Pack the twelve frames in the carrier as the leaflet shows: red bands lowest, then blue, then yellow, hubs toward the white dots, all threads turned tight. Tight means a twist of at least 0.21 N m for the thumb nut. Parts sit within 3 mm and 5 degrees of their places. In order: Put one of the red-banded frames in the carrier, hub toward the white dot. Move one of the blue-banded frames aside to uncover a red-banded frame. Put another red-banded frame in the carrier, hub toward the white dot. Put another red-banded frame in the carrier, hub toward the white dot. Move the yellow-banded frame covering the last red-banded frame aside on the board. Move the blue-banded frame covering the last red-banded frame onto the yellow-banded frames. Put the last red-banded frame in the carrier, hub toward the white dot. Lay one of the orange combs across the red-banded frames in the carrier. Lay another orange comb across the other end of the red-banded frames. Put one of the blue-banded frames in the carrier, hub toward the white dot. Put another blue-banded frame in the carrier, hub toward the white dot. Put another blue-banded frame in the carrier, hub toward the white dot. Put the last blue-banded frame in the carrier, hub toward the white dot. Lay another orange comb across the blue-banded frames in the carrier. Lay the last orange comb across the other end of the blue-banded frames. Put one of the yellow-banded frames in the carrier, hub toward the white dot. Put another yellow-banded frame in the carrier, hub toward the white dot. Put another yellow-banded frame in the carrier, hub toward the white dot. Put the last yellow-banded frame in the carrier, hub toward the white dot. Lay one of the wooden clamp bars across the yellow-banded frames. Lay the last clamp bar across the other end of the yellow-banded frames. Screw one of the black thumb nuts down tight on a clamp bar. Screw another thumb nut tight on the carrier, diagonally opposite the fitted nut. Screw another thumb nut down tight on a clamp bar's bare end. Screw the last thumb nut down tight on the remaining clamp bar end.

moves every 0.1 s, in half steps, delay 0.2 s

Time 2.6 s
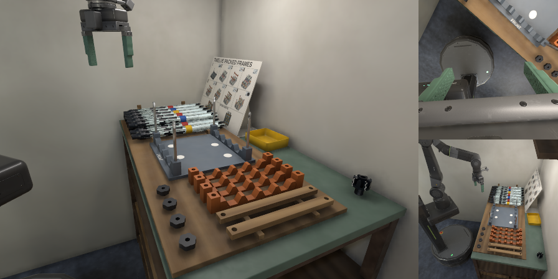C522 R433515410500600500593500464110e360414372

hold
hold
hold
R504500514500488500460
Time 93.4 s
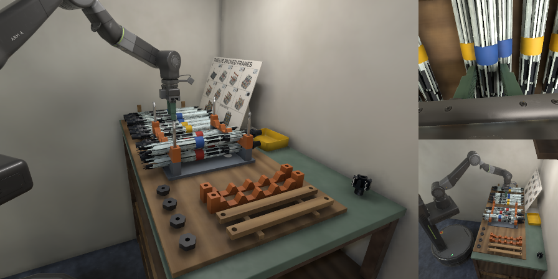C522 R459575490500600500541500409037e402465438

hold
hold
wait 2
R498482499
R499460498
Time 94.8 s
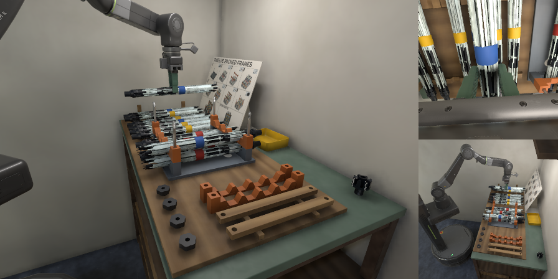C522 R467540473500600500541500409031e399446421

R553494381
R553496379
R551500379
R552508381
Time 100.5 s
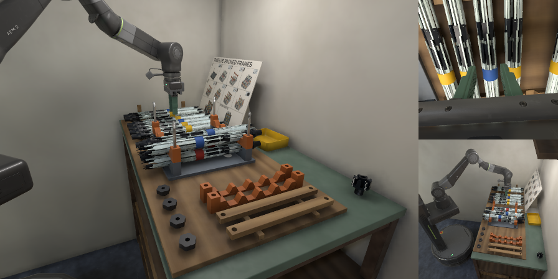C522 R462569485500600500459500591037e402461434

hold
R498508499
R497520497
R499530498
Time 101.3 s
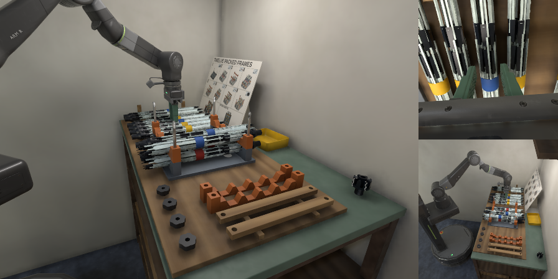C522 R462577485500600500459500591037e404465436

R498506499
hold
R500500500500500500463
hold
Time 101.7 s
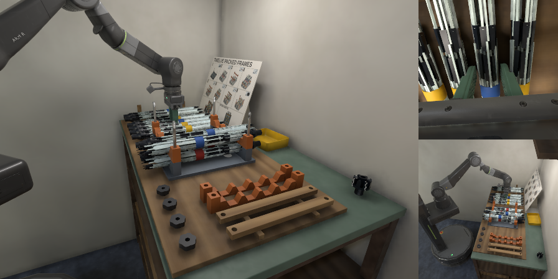C522 R462580485500600500459500591037e404466437

R498498499
hold
hold
hold
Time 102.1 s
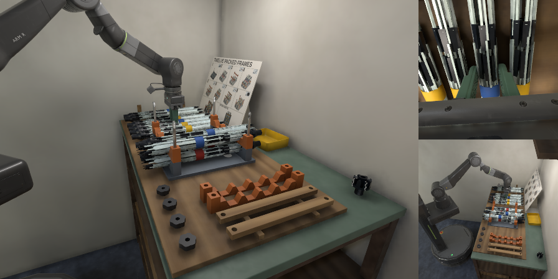C522 R462581485500600500459500591031e405467437

R499482498
R499460498
R498430499
R498404499500502500500
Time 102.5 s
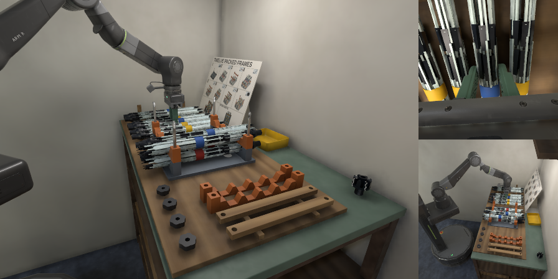C522 R462577485500600500459500591031e404464436

R502388491500514500500
R507386480500530500500
R513388463500552500500
R518394452500572500500
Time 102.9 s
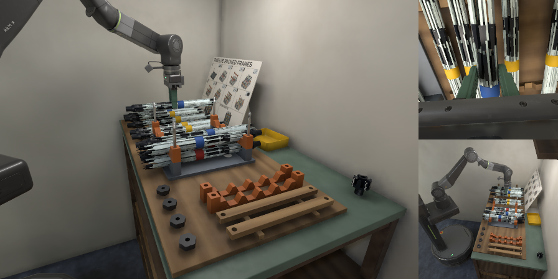C522 R463554483500600501470500595031e400453429

R523416444500584500500
R524442442498590501500
R526470441498592501500
R526490441500590500500
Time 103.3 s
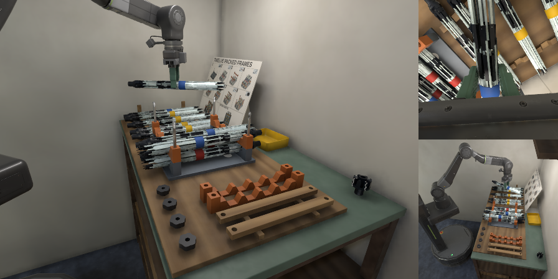C522 R468536471500600500530500595031e399444419

R524498440500590500500
R524498440500592500500
R524498442500592500500
R524498442500590500500
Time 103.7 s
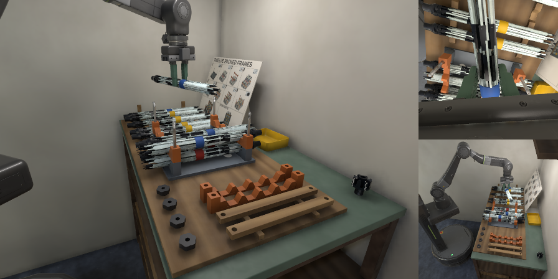C522 R474535459500600500584500554031e401441413

R524498440500590500500
R524496442500592500500
R524498442500592500500
R524502440498590501500
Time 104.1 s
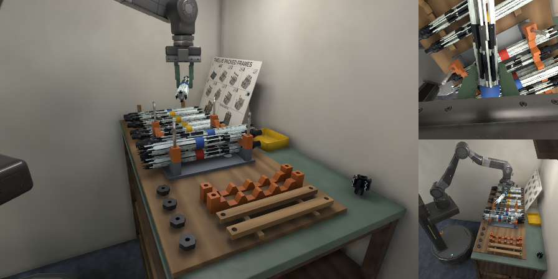C522 R480535446500600501599500487031e404440407

R526514440498590501500
R525532444500588500500
R520558451500576500500
R515576461499560498500
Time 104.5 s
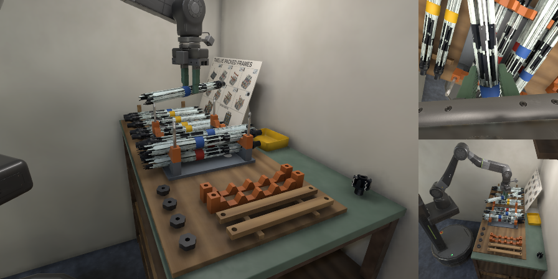C522 R486539433500600500568500427031e408441402

R508580477499538498500
R503572487500518500500
R498552494500506500500
R498530499
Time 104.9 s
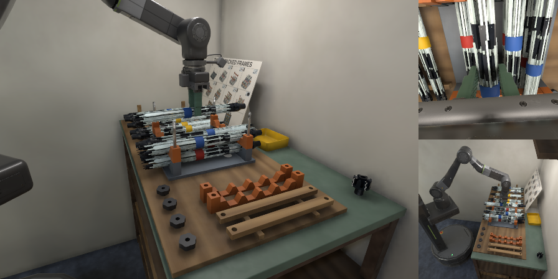C522 R489556428500600500542500409031e415447403

R496512499
R498502499
hold
hold
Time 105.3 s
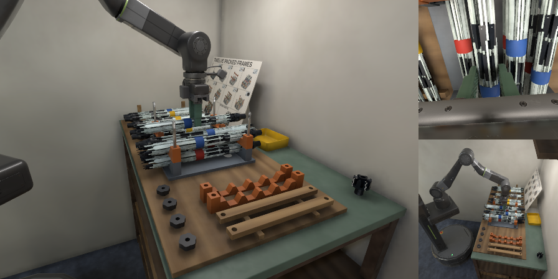C522 R488561427500600500542500409031e416448404

R498508501500502500500
R498520501
R498526501
R496526499
R496518499
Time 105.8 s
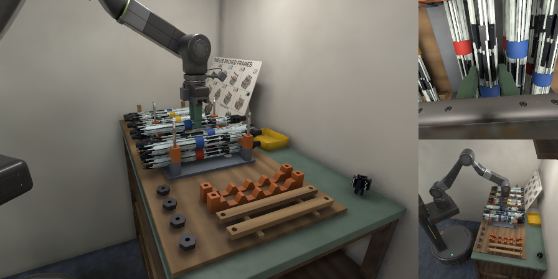C522 R489564428500600500541500409031e418450405

R498508501
hold
hold
R498498499
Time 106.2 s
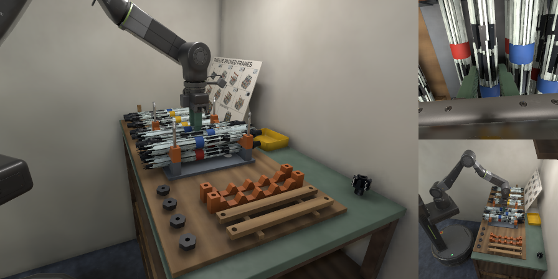C522 R488568428500600500541500409031e419452405

hold
R498498499502500499510
R498498499502500499506
hold
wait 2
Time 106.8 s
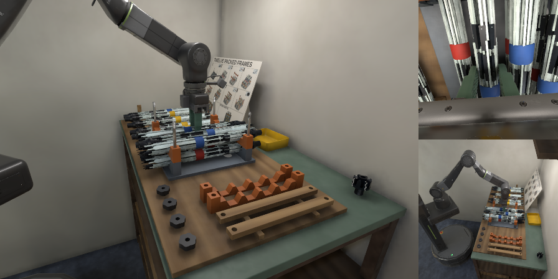C522 R488568428500600501541500409031e419452405

hold
hold
hold
hold
hold
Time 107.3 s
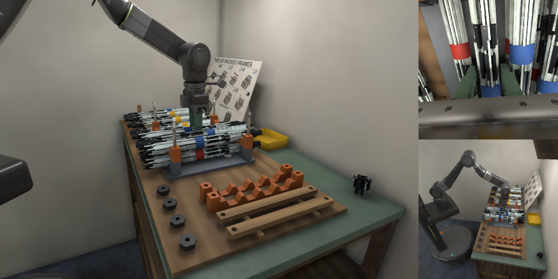C522 R488568428500600501541500409037e419452405

R498482499
R498464499
R498444499
R497438503
R489456520
R480480540
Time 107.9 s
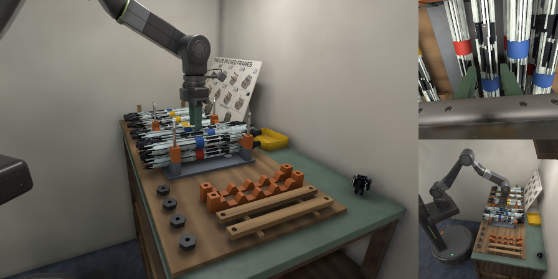C522 R488559428500600501541500409037e415447403

R466494569
R455496595502500501500
R446498611
R444498616502500501500
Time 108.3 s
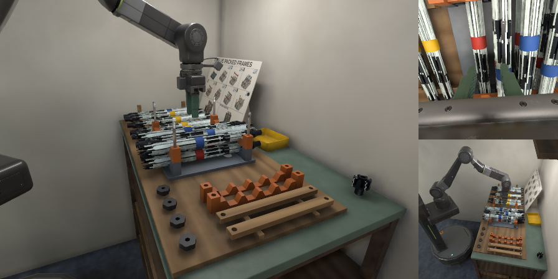C522 R483555439500600501541501409037e410447409

R442498619502500501500
R442498619504500501500
R442498619504500501500
R442498619504500501500
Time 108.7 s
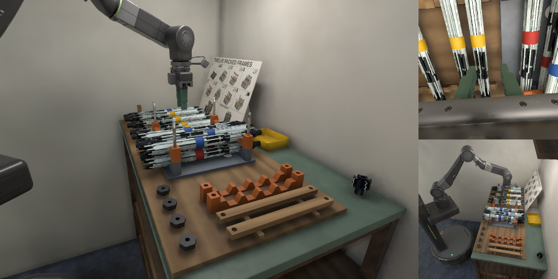C522 R471555465499600502541502409037e404450422

R443498620
R443498620504500501500
R442498619
R444500618504500501500
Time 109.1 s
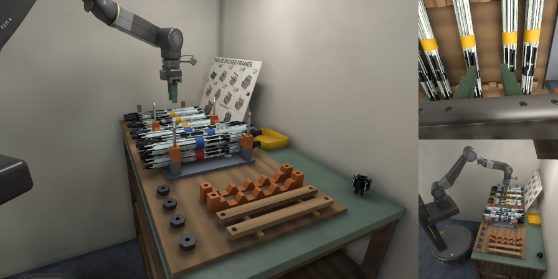C522 R459555492498600504541504409037e398457434

R447514613
R451530604502498501500
R461548580502498501500
R473560555504500501500
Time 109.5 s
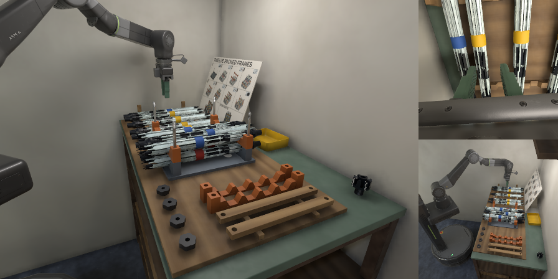C522 R447557517498600506541506409037e393471448

R487552528
R494534510
R498514501
hold
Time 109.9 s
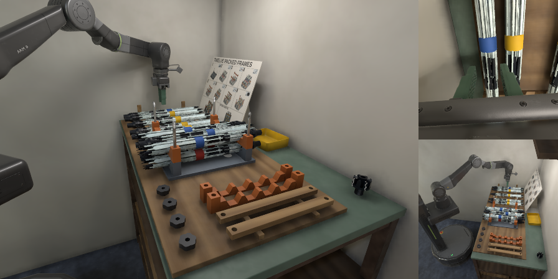C522 R443569528497600507541508409037e392481453

R499498498500500500500
hold
hold
R501510498
R501522498
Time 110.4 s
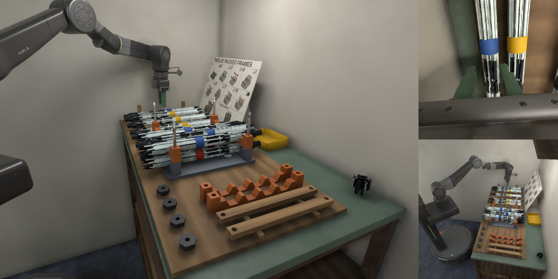C522 R443570528497600507541508409037e392481453

R501532498
R499534498
R497532497
R498526499
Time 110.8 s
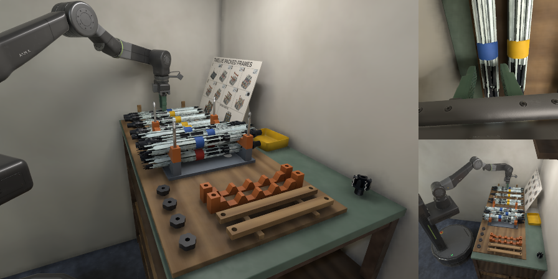C522 R443576528497600507541508409037e393484454

R499514498
R499506498
hold
hold
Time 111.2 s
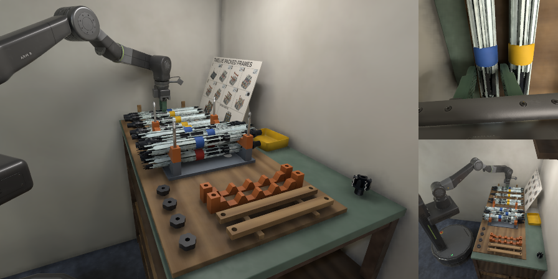C522 R443581528497600507541508409037e393486455

R500498500500500500463
hold
R498498499
hold
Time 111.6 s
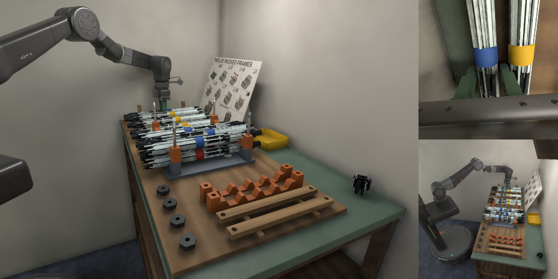C522 R443581528497600507541508409037e393487455

hold
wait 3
R499480498
R499460498
R499430498
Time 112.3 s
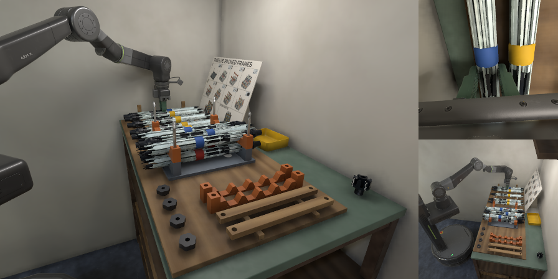C522 R443580528497600507541508409031e393486455

R499406498
R499388496
R501386489
R511390470
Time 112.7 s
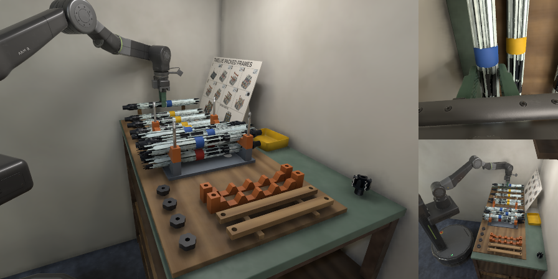C522 R443564528497600508541508409031e391477452

R521398447
R534424419
R545452395
R552478383
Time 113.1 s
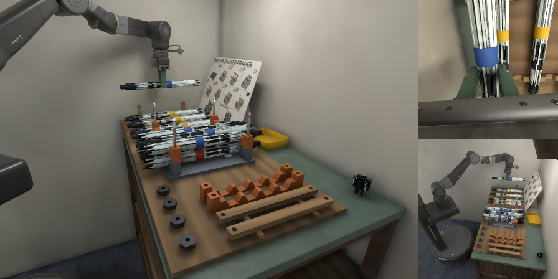C522 R447541520497600508541508409031e392462442

R553492381
R553498379
R553498379
R553498379
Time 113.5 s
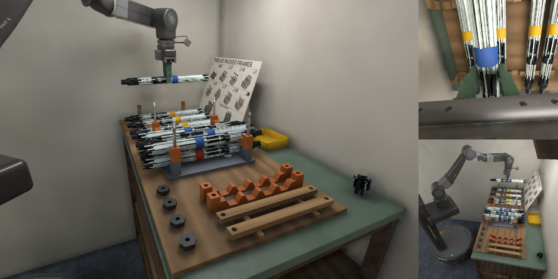C522 R458537495497600508541509409031e396449427

R551498379
R551496379
R551496379
R550498383
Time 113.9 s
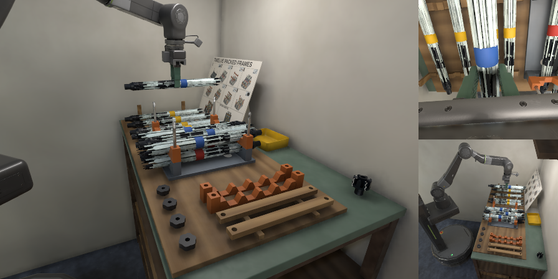C522 R470538468497600508541509409031e401442414

R546504393
R536514416
R522532443
R511554470
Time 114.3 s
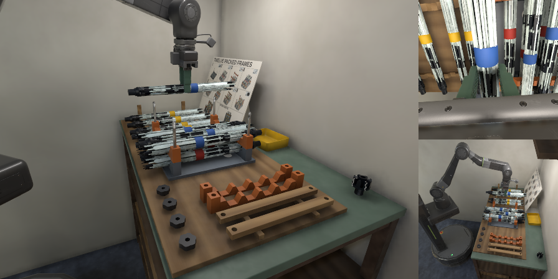C522 R481538444497600508541509409031e407441404

R503570489
R499574496
R498564499
R496546499
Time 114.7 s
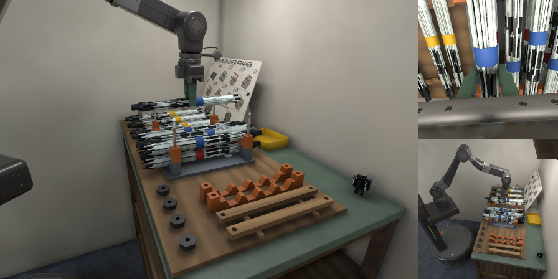C522 R484551438496600507541508409031e412445405

R498526501
R498510499
hold
hold
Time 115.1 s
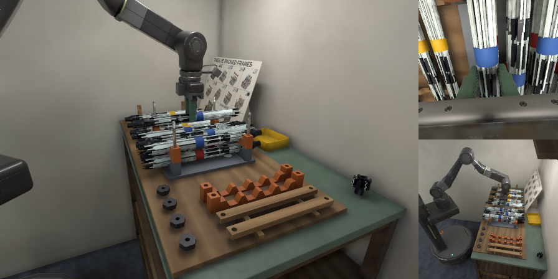C522 R484561438497600507541508409031e414448407

hold
R498510501
R498520501
R498526501
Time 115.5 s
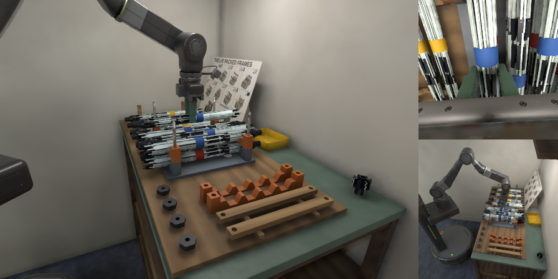C522 R484562438497600507541508409031e415449407

R496526499
R496520499
R498508499
hold
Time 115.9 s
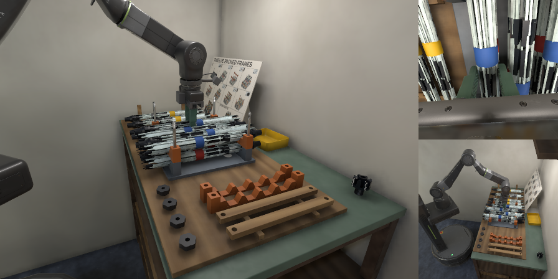C522 R483568438497600507541508409031e417451408

hold
R498498501
hold
hold
R498498499
R498498499500500500510
R498498499500500500506
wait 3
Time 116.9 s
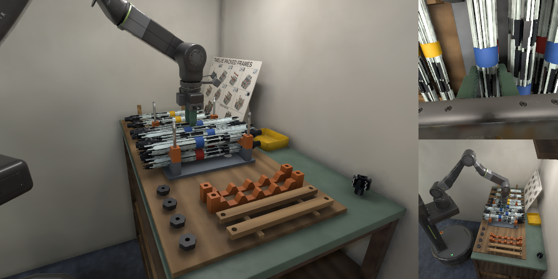C522 R483568438497600507541508409031e417452409

hold
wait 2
R498482499
R498464499500500500491
R498444499
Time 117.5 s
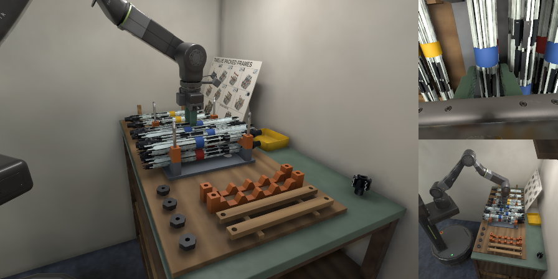C522 R483567438496600507541508409037e416451408

R501436496
R507452480499500498500
R516476459
R529492428498500499500
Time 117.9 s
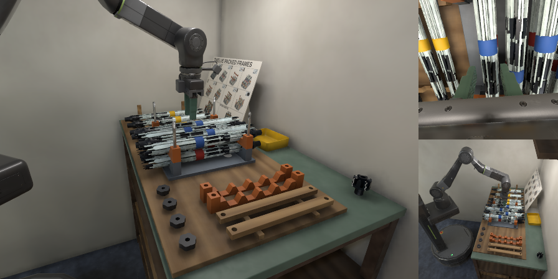C522 R484556437497600507541508409037e413446405

R539496403
R545498387498500499500
R549498380496500499500
R551502377495500497500
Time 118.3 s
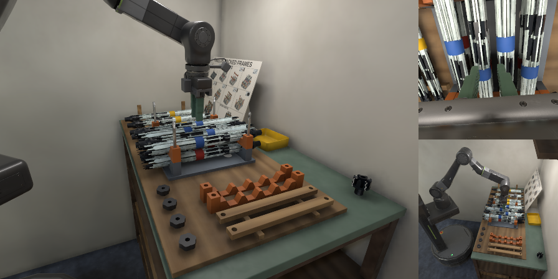C522 R493555417498600506541506409028e418446396

R551506377495500497500
R548518376495500497500
R549532380495500497500
R545548389
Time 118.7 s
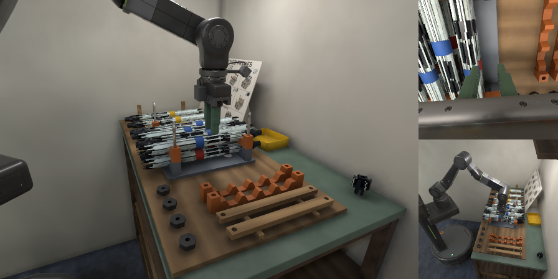C522 R504557390499600503541503409028e425449384

R539558403498500499500
R527556431498500499500
R517546461
R506530482498500499500
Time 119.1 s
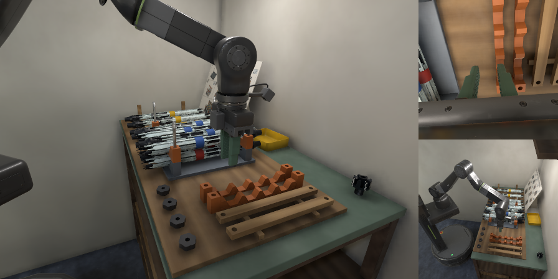C522 R513569369499600501541501409028e435459375

R499518496
R498508501
hold
R498498501
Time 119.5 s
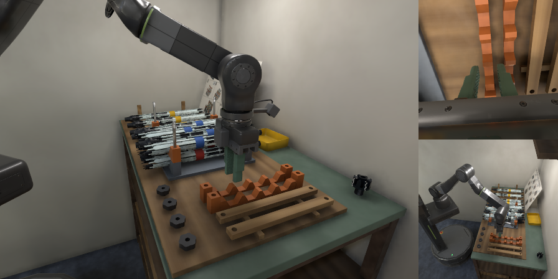C522 R514574367500600500541500409028e437462374

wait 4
R496498501
hold
R498498501
hold
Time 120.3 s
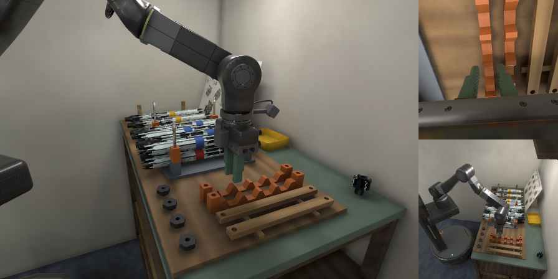C522 R513574367500600500541500409028e437462374

hold
R498508499
R498520499
R500528500
R500532500
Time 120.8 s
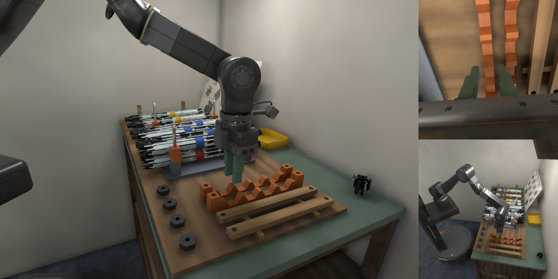C522 R514576367500600500541500409028e438463374

R498530501
R498522499
R498514501
R498506501
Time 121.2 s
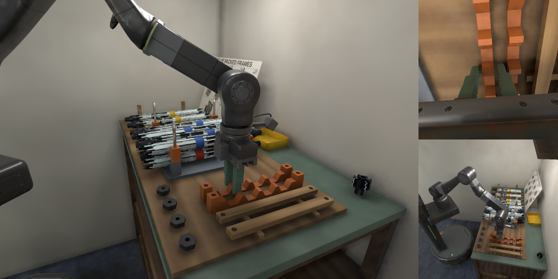C522 R514582367500600500541500409028e440467375

hold
hold
R498498499500500500472
hold
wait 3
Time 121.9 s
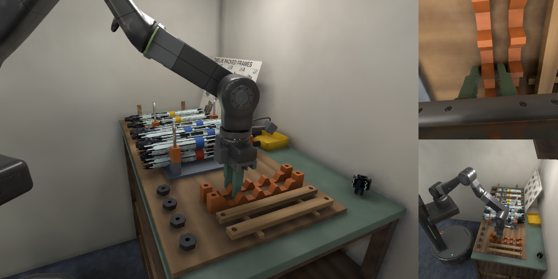C522 R514583367500600500541500409028e441467375

hold
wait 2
R498482501
R498460501
R498430501
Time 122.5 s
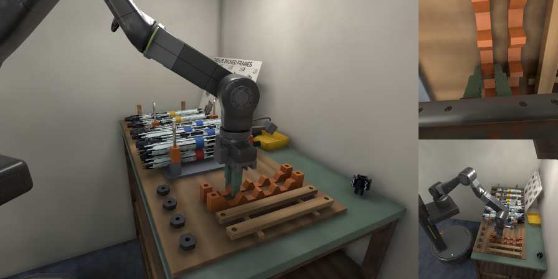C522 R514582367500600500541500409017e440467375

R498406501
R498390501
R500386506500494500500
R503388528500476500500
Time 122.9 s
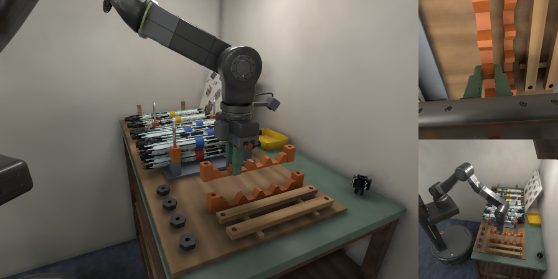C522 R514564368500600500541500409017e434457374

R504394555500456500500
R508418585500432500500
R512448610500412500500
R516476624500400500500
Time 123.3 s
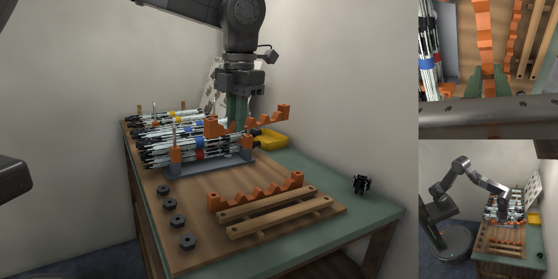C522 R515542379500600500569500427017e428450379

R515490626500396500500
R514498623500398500500
R512498617502404499500
R510498594502422499500
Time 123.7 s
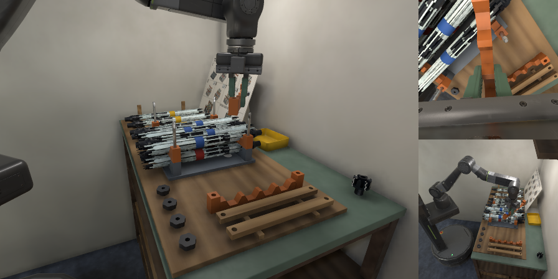C522 R519539406500600499600500496017e430457392

R506500569501442498500
R501506537501468498500
R500512515500488500500
R501512502500496500500
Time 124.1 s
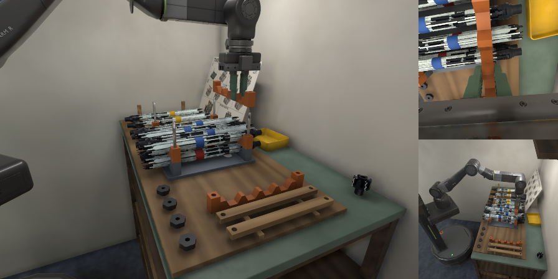C522 R520540422500600499592500540017e431464401

R498510499
R496506499
R498500499
hold
